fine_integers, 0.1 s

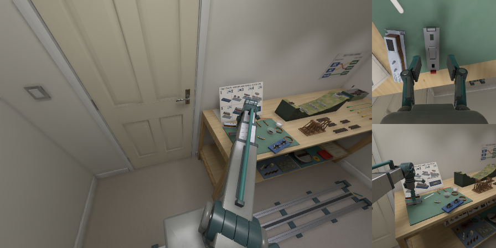R 559 -400 71, 0 0 -100, -98 21 0, 50. Base. Camera 35 150 756, 69 -18 -70, -25 -97 0
55920,-40011,7094,19758,-24388,4,5005,0,0,0

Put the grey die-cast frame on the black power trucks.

56432,-39506,6113,19673,-24493,65,5005,4,0,1
